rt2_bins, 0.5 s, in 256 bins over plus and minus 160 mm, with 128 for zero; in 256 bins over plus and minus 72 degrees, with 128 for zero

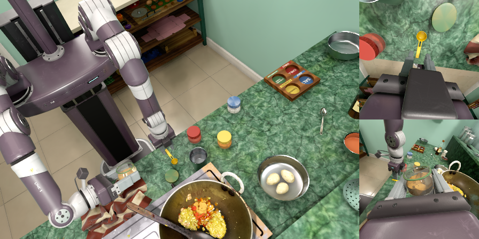R 536 3 287, -11 96 -27, 88 22 42, 63. L 403 175 66, 1 0 -100, -3 -100 0, 30. Base. Camera 1006 29 1050, -56 22 -80, 55 82 -16

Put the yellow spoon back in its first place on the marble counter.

0 128 128 128 128 128 128 106 127 129 105 128 128 128 174 128 128 128
